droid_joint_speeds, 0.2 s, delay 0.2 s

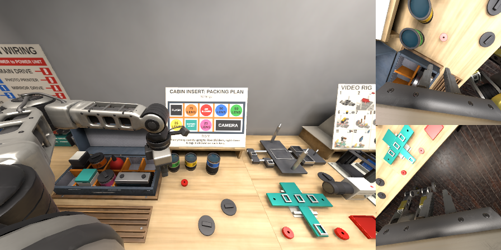R joints 84 80 -60 120 102 -111 42, 331 -350 272, 0 0 -100, 0 -100 0, 22. L joints 80 74 -86 135 84 -88 20, 307 261 133, 0 1 -100, -66 -75 -1, 28. Torso joints 467. Base. Head 31 34. Camera 116 46 508, 70 43 -57, 52 -85 0

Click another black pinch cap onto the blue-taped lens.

[0.00, 0.01, 0.00, 0.01, 0.00, 0.00, 0.00, 0.80, -0.09, -0.94, -0.01, -0.35, -0.11, -0.08, 0.37, 0.74, 0.001, 0.000, 0.000, 0.00, 0.00, 0.00]
